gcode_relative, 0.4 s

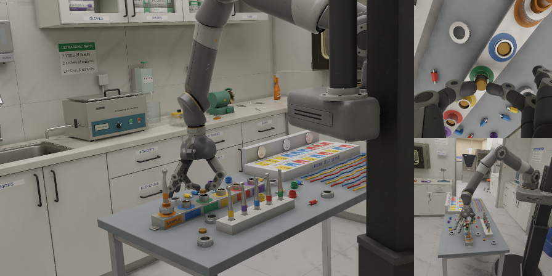R 533 277 889, -3 -2 -100, 58 81 -4, 15, tips 0 -23 158, 30 99 175, 0 15 160, -30 99 175. Base. Camera -856 693 1338, 94 -30 -19, -31 -95 -6

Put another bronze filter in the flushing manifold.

G91 G1 X-0.1 Y0.0 Z-10.1 A0.0 B0.0 C0.0 S0.0
